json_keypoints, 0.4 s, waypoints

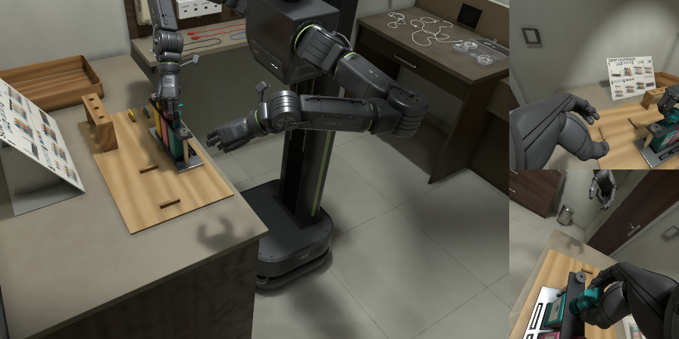R 463 38 985, 0 0 -100, 46 89 0, 25, tips 12 19 104, 20 57 105, 5 56 105, -8 36 47, -18 35 43. L 440 297 1060, 0 -65 -76, -100 -1 0, 36, tips 12 -15 104, 20 -63 106, 5 -63 106, -9 -34 56, -18 -33 50. Base. Camera 818 1045 1698, -41 -63 -66, -86 51 4
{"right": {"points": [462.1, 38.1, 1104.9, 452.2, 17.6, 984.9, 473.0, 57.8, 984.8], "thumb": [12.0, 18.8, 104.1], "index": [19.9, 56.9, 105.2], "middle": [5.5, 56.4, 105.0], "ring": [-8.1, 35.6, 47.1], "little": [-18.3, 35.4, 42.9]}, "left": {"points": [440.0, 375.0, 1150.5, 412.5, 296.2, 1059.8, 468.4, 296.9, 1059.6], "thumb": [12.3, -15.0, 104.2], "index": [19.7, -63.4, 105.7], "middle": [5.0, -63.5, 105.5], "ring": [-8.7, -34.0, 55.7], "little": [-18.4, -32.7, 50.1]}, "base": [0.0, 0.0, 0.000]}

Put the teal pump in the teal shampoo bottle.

{"right": {"points": [462.0, 38.5, 1095.5, 455.6, 24.4, 975.5, 469.4, 51.9, 975.5], "thumb": [13.8, 41.7, 97.2], "index": [18.2, 45.1, 101.4], "middle": [5.0, 45.4, 100.9], "ring": [-8.2, 35.8, 47.1], "little": [-18.1, 35.5, 42.9]}, "left": {"points": [440.0, 374.9, 1150.5, 412.5, 296.2, 1059.8, 468.4, 296.8, 1059.6], "thumb": [12.8, -14.3, 105.0], "middle": [5.0, -64.2, 105.5], "little": [-18.2, -32.7, 50.2]}}
